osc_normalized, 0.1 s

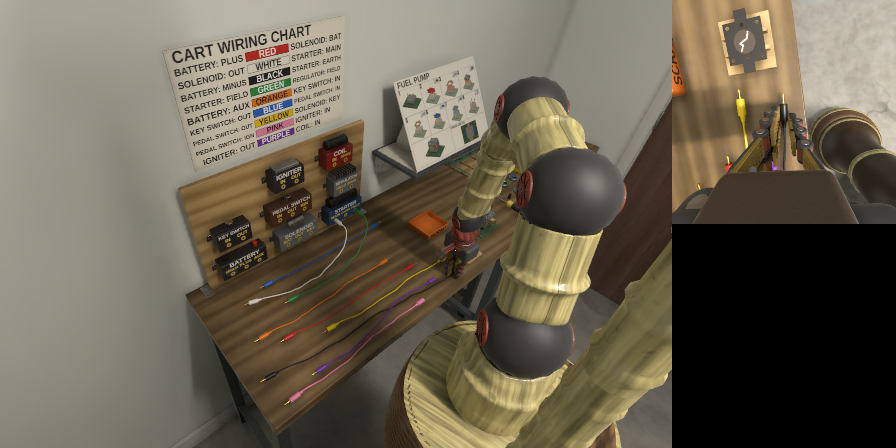R 274 -464 907, 3 -22 -98, -95 30 -9, 11. Camera 45 434 1833, 47 -59 -65, -78 -63 1

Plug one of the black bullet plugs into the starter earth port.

[0.029, 0.010, 0.078, -0.001, -0.001, 0.042, 1.00]
